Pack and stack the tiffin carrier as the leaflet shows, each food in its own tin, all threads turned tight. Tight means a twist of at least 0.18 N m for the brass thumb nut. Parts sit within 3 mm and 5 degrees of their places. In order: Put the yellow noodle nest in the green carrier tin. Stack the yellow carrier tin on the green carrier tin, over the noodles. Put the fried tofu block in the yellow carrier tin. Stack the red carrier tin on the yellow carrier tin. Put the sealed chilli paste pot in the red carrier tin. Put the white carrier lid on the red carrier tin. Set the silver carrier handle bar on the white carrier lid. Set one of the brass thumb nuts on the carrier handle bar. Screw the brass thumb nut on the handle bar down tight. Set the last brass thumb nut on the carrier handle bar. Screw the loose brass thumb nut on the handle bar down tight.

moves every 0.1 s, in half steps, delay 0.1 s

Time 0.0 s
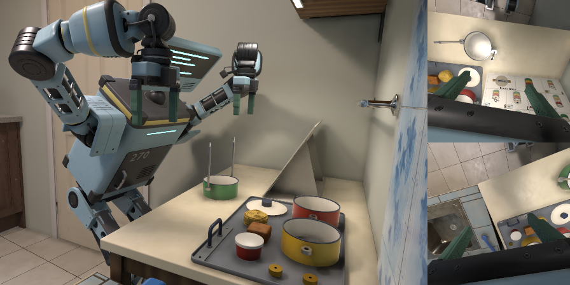C510 R469519416500600499551501586110e395483427 L529519514500600500552500586110e531489587

hold
B500499502
B499495509
B499490518
B498485528
B498480536
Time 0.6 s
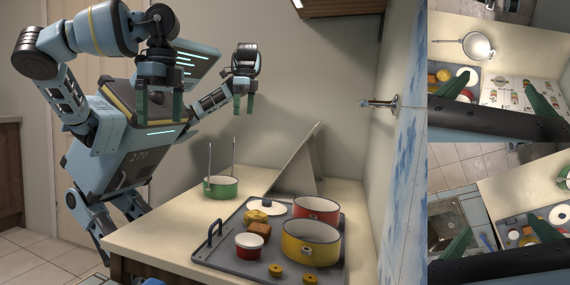C510 R474519416500600499547501588110e399483424 L529519517500600500547500588110e527489590

B498476544
B498472551
B497469556
B497467560
B497465565
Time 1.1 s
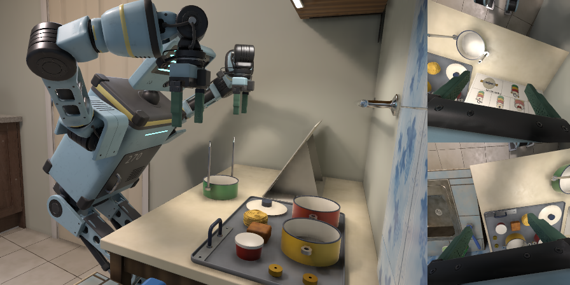C510 R492519418500600499529501596110e417483411 L526519527500600500529500596110e511489599

B497463567
B497462569
B498463568
B498463568
B498465565
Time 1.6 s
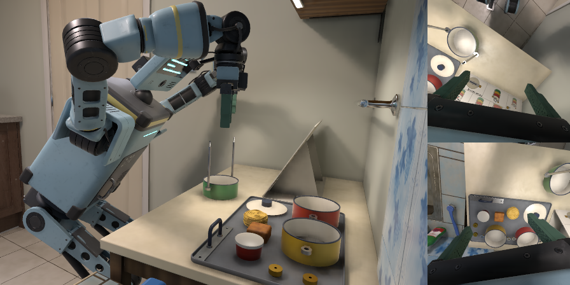C510 R512519424501600499506501600110e438483402 L521519539500600500507500600110e491489605

B497467561
B497469556
B497473549
B498477543
B498481535
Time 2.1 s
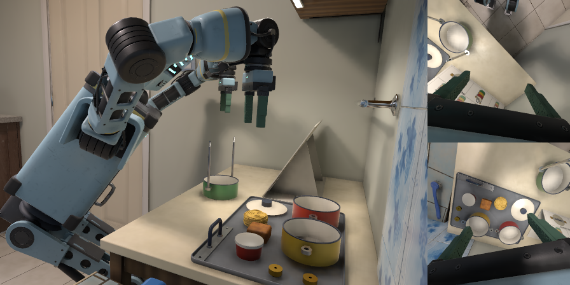C510 R529519434501600499485501599110e463482396 L513519548500600500485500599110e470489606

B499486527
B499491518
B499495509
hold
hold
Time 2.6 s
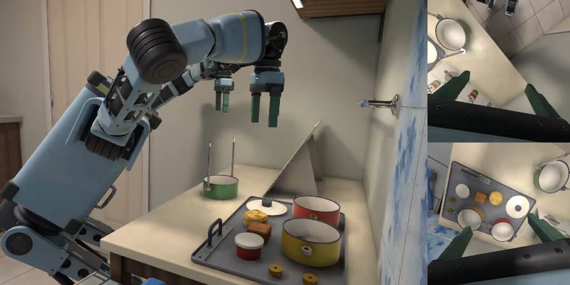C510 R535519439501600499477501597110e473483396 L510519551500600500478500598110e461489606

hold
hold
hold
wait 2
R500502500e501496498 L500502500e499498502
Re499492497 Le498494504
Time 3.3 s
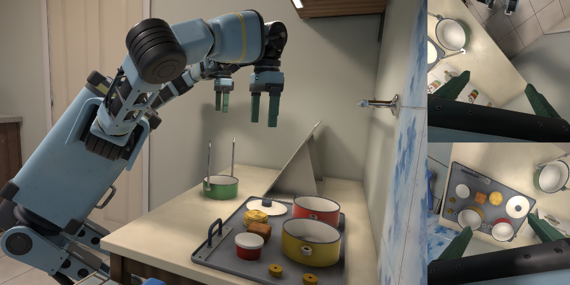C510 R535519439501600499477501597110e473482396 L510519551499600500478500598110e461489606

Re500488496 Le498490504
Re500484496 Le500488504
Re500480496 Le500484506
R500502500e500478494 L502502501e500482506
Re500478494 Le500480506
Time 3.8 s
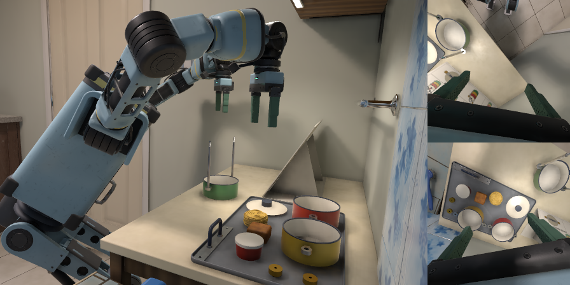C510 R535519439501600499477501597110e472478395 L510519551500600500478500598110e461485607

Re500476494 Le499478508
Re500474494 L500502500e499478508
Re500472494 Le500476506
Re502472494 Le500476506
Re502470496 Le500476506
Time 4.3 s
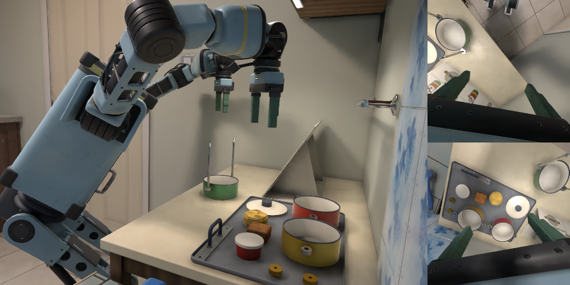C510 R535520439501600499477501597110e473470393 L510519551499600500478500598110e460479609

Re502470496 Le500476504
Re502470496 Le498476504
Re503472497 L502500501e498476504
Re503470497 Le499474502
R500500500e503472499 L500500500e499476502
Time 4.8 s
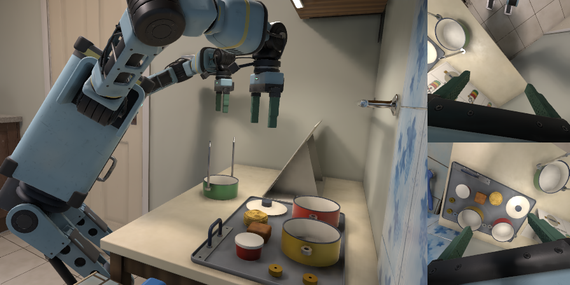C510 R535520439501600499477501597110e473462392 L510519551499600500478500598110e460472610

Re503476499 Le499480502
Re502482501 Le499484502
R500496500e500486500 L500498500e498486499
Re500490500 L500496500e498490499
hold
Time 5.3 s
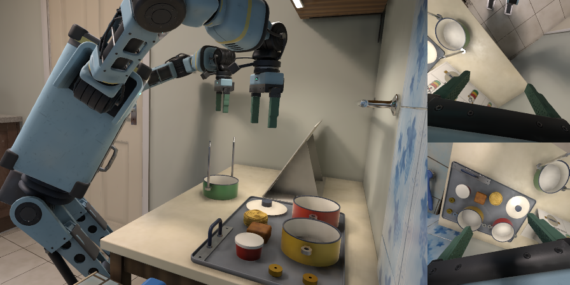C510 R535520439501600499477501597110e473458392 L510520552499600500478500598110e460469610

hold
L500500500
hold
hold
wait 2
R500498496500502500500
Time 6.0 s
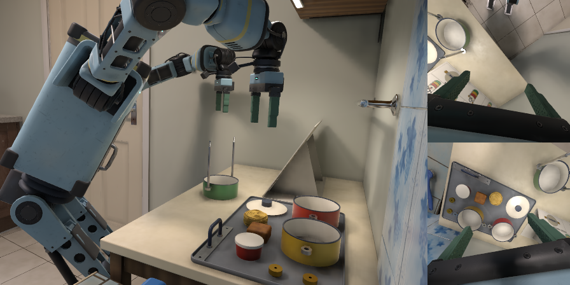C510 R535519439501600500477501597110e473457392 L510519551499600500478500598110e460468610

R500498489498504499500
R498496484498506499500
R498496480497508497500e488494493
R496496472497510497500e484492491
R496494468496510498500e481494488
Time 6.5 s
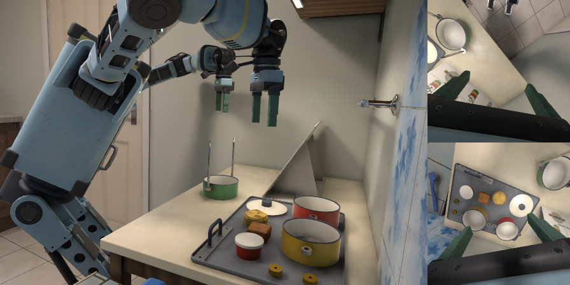C510 R534519435502600498482503598110e472457391 L510519551499600500478500598110e460468610

R494494463496512498500e480498485
R494494458497516497500e476498484
R491496453495518496500e473498482
R489496450495518496500e472500479
R487496447497520497500e468502478
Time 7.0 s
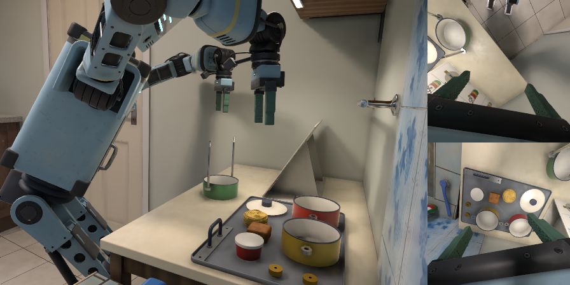C510 R532517422505600494498506600110e464456385 L510519551499600500478500598110e460468610

R485498444497522497500e466502477
R481500442497522497500e464506476
R480502444497522497500e464508476
R476508442497524497500e465512475
R476510444499526497500e463514474
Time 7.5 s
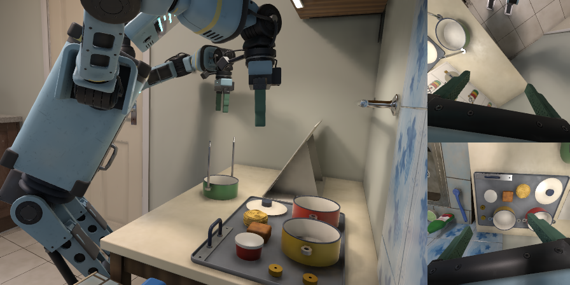C510 R527518407507599490520508598110e454459378 L510519551499600500478500598110e460468610

R472514447501526498500e465518475
R471518449500526500500e465522475
R472522453500524500500e465526475
R471528460503524499500
R471532466503524499500
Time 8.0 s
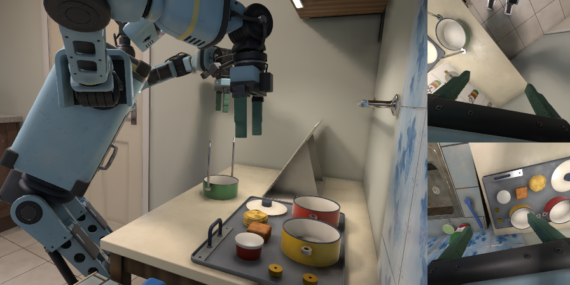C510 R520523394506599491542506590110e444465371 L510519551499600500478500598110e460468610

R471534471502522501500e473534478
R473538478504522502500e477542477
R476542485506520502500e481546479
R480542492506518502500e485544483
R482542501504518502500e489546485
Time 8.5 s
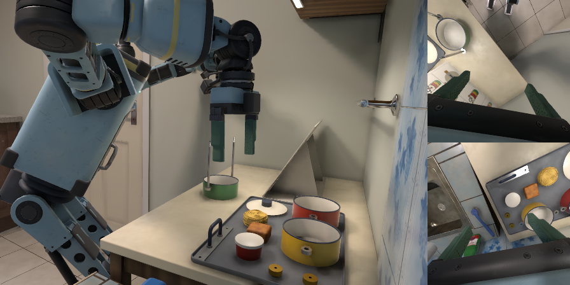C510 R513534388504600494559502581110e438476365 L510519551499600500478500598110e460468610

R484544506504516502500e493548486
R488544514506514502500e498546488
R492542520504512502500e504546491
R495540526504510502500e509546493
R498536532502508501500e512540496
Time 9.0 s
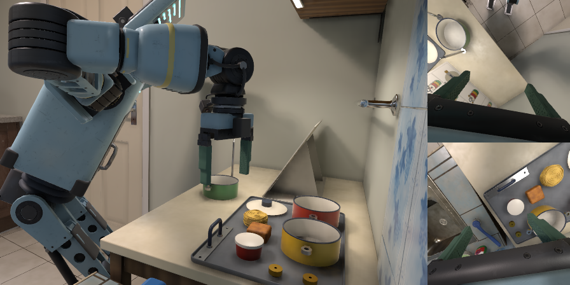C510 R510545392502600498569500572110e438489362 L510519551499600500478500598110e460468610

R501534533502506501500e516538498
R502530538502504501500e522536500
R505524539500504500500e523530501
R507524540498504499500e529526503
R509518541497502497500e529520503
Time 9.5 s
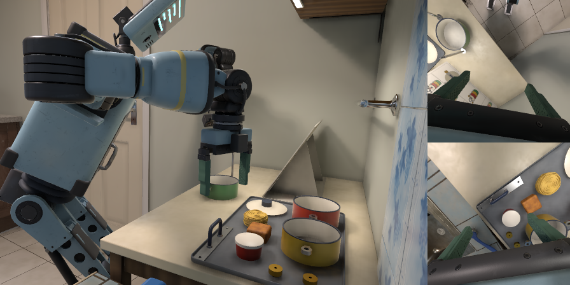C510 R511553402502600498573500569110e444497363 L510519551499600500478500598110e460468610

R509514541497500497500e527516507
R508510538495500496500
R509506536495500496500
R509504534493500495500
R511502531493500495500e530508511
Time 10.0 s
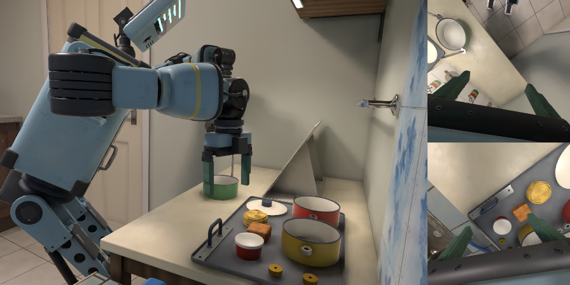C510 R513556412506600494573500569110e452501365 L510519551499600500478500598110e460468610

R510500528493500495500e527492509 Le498496499
R509496525492500492500e526486511 Le498498499
R509494525490500492500e528488510
R510490524489500491500e528488510
R510488517490500492500e523486507
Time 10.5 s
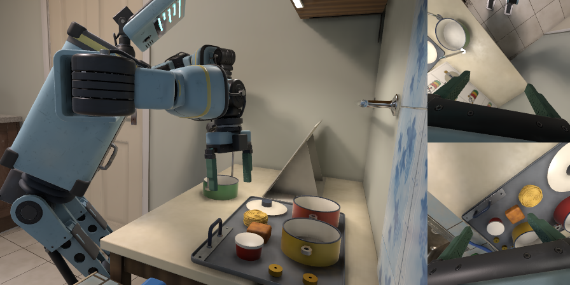C510 R516555419512598487573500569110e459499368 L510519551500600500478500598110e460467610

R508494512492500492500e518488508
R508492512492500492500e518484508
R507492509494502493500e515486506
R506490507494502493500e513488505
R504492506493500495500e513488505
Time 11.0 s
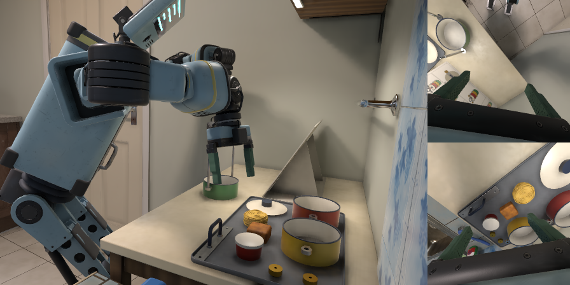C510 R517553422518596480574500568110e463496370 L510519551499600500478500598110e460467610

R505492504493500495500e508486506 Le498498499
R506492502495500496500e507488505 Le502506501
R504492502495500496500e505492504
R504494502497502497500e505490504
R502498501497502497500e502492501
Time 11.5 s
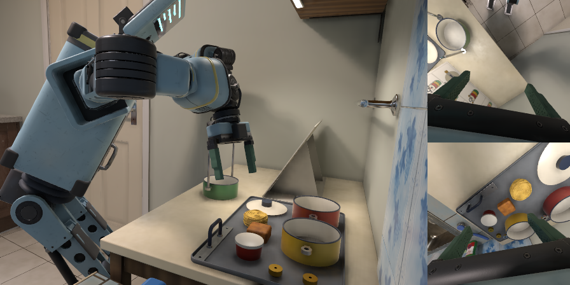C510 R518551423522594476574500567110e465493372 L510519551499600500478500598110e460468610

R502496501
hold
hold
hold
R510516508500500500468 L493500517
R523536518 L485500537
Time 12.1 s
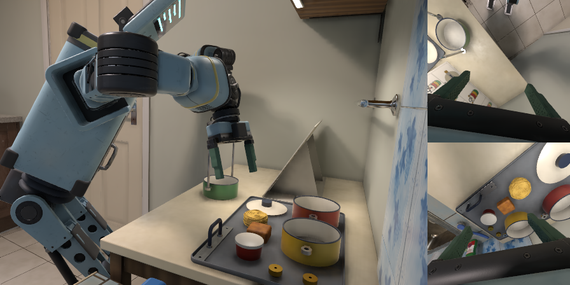C510 R519550423523594475574500567110e466492372 L510519551499600500478500598110e460468610

R536554528 L478500558
R544564534 L472500571
R546568535 L472500573
R544566534e556504547 L472500566e454504548
R535550525 L478500552
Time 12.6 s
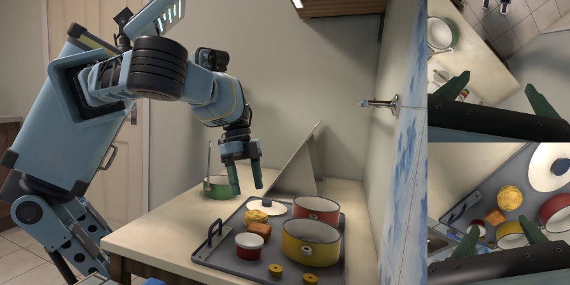C510 R529566431522594474574501567078e481493383 L503519568500600500478500598110e448470625

R523534518501498498500 L485500535
R511518509 L493500517
L496500505
R501500498500500500500
L500500500
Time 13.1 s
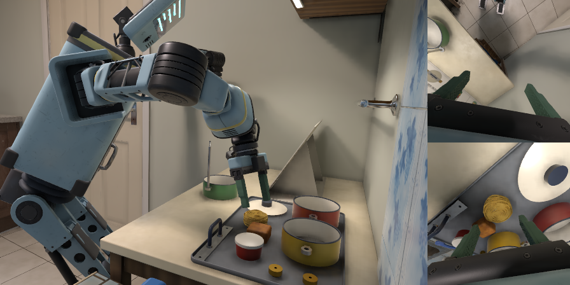C510 R534573434523594475574500568078e485494387 L501519575499600500479500598110e445471628

R500502500
R502518501
R503534499
R503544499
R501544498
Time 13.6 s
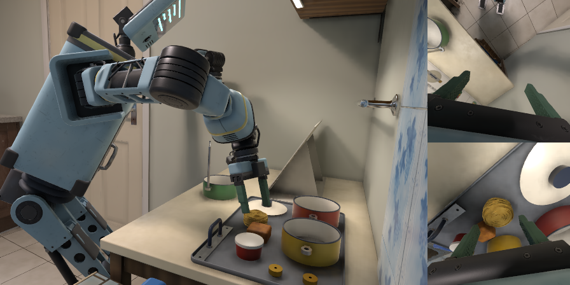C510 R534579434523594475574500568078e486496388 L501519575499600500478500598110e445471628

R500538500e512510514
R500532500
R499520502
hold
hold
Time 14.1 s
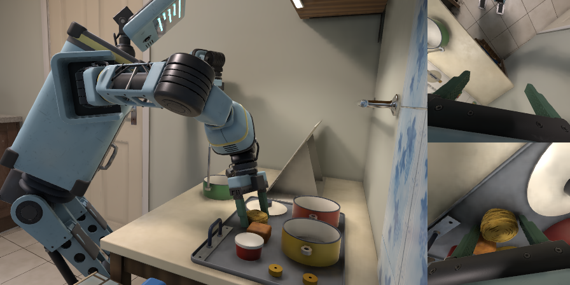C510 R534586434523594475574500568078e488498389 L501519575499600500478500598110e445471628

R502498501500500500497
R502498501500500500496
hold
R500500500500500500497
hold
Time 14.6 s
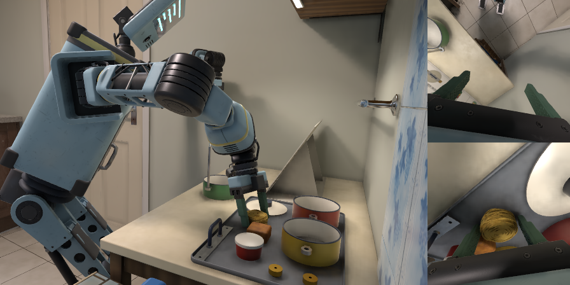C510 R534586434523594475574500568071e488498389 L501519575499600500478500598110e445471628

R500500500500500500497
hold
R500500500500500500497
hold
R500500500500500500497
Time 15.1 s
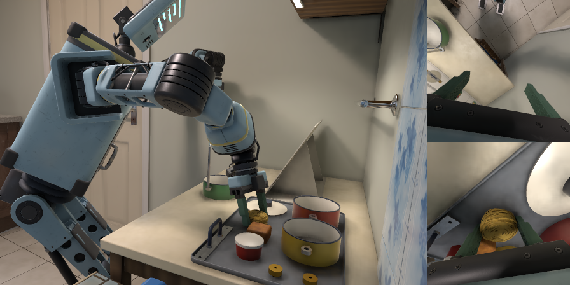C510 R534586434523594475574500568064e488498389 L501519575499600500478500598110e445471628

hold
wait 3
R500478500
R499454502
R495428511500502500500
R490414524500504500500e497464501
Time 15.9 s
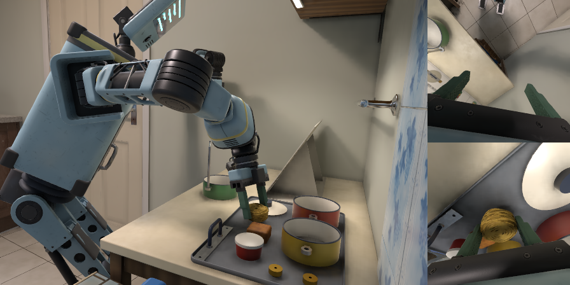C510 R534577435523594475574500567064e486495388 L501519575499600500478500598110e445471628

R485408541500506500500e509456515
R481412555
R476424568497504501500
R472430577498506499500
R470440583500506500500
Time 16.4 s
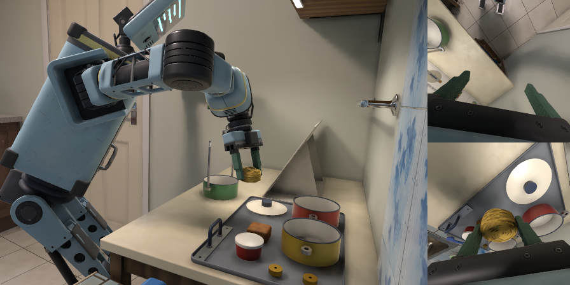C510 R528555451522594473577500564064e491485396 L501519575499600500478500598110e445471628

R468448586500504500500e533462566
R468452593500504500500e534460575
R468456593500504500500e531468580
R467458595501504503500e527470581
R466462592499504502500e522468587
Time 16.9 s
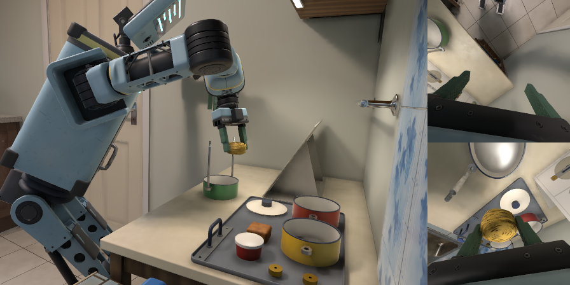C510 R519542475521594472580500561064e499476415 L501519575499600500478500598110e445471628

R468464591500506500500
R469472585
R477486566500504500500
R484498543
R494502519
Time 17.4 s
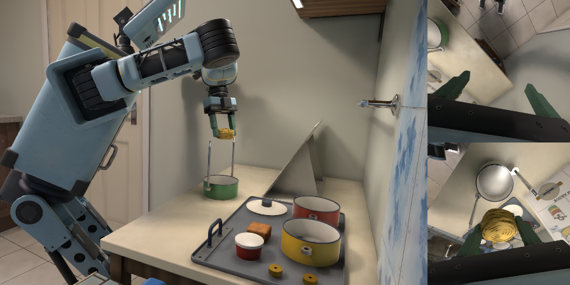C510 R512536495520594471582501557064e502472435 L501519575499600500478500598110e445471628

hold
hold
hold
R498522499502500501500
R496546498
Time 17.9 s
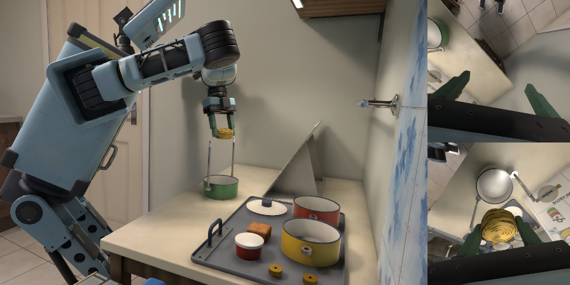C510 R512536495520594472582500557064e502472436 L501519575499600500478500598110e445471628

R497570497e510528502
R498586499
R500594500
R500596500
R500598500503500499500
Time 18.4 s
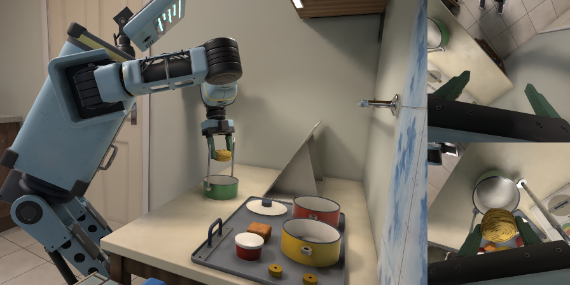C510 R512561495519594472582501557064e506484438 L501519575499600500478500598110e445471628

R499596502e509552515
R497584501e506546516
R500570500e504538517
R500548500
R500532500
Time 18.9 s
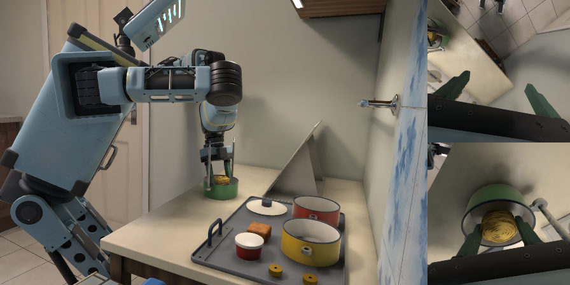C510 R512581495519594472582500557064e508496442 L501519575499600500478500598110e445471628

R500516500
hold
hold
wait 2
R500504500498500499500
R500508500
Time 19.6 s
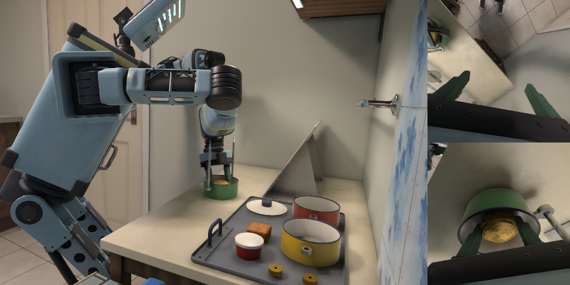C510 R512583495520594473582500557064e508497442 L501519575499600500478500598110e445471628

hold
R500502500500500500511
hold
hold
hold
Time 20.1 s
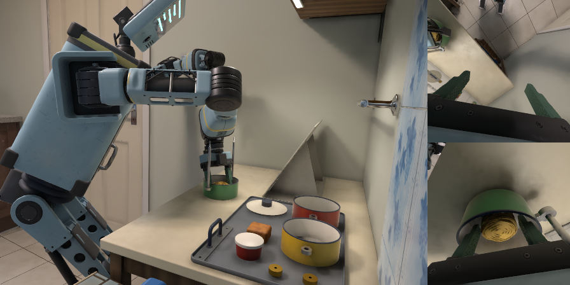C510 R512584495520594472582500557075e508498443 L501519575499600500478500598110e445471628

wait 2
R498478499
R498454499500498500500
R500428500502490501500
R505414498501480503497e493442471
R516414492503466503500e489440454
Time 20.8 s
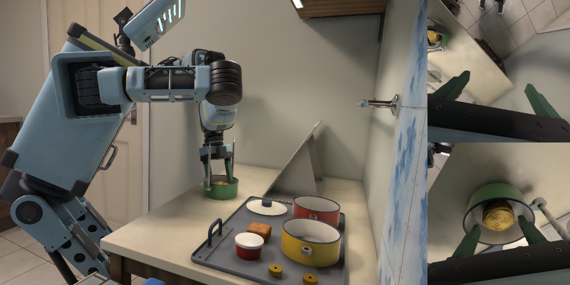C510 R511573495521594474579500561075e507489438 L501519575499600500478500598110e445471628

R527428483506454507497e486456440
R542454468505450509500e483478421
R559470453505448509497e479490415
R566488441503448508500e475500414
R567498433503448508497e472510412
